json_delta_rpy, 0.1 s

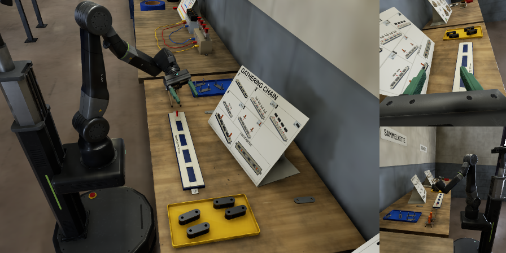R 470 -14 170, 30 -86 -42, -95 -26 -14, 72. Base. Camera 301 -1015 793, 14 78 -61, 98 -17 0

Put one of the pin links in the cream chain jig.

{"arm": {"position": {"x": 8.9, "y": 13.3, "z": -2.7}, "rotation": {"roll": 3.3, "pitch": -2.0, "yaw": -1.3}}}
